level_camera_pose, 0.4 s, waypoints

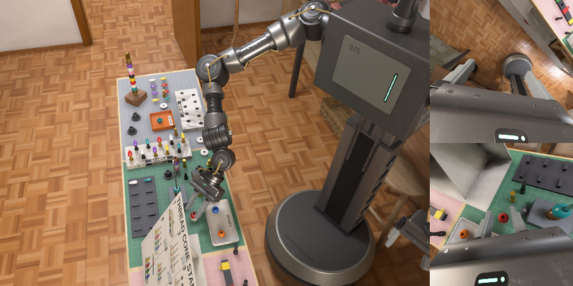R -76 1103 688, -49 71 -51, -72 0 70, 37. L 424 758 347, 0 100 0, -63 0 78, 110. Camera 1160, 0 74 67, 100 0 0
R481776422451571449428500570037 L606689337500600500437500578110

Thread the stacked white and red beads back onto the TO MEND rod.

R481785422
